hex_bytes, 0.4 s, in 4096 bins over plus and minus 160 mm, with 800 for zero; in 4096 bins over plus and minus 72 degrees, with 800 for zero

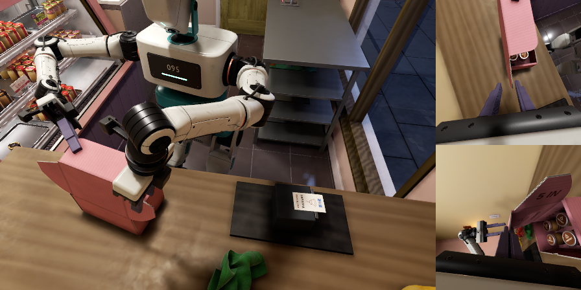R -367 513 465, 59 13 -80, 10 97 23, 2. L -164 513 314, -25 96 12, 39 -1 92, 36. Base. Camera 767, 1 73 69, 100 -1 0

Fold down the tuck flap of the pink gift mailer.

80E8A980E91680C641FF4800800800800800800B84800800800
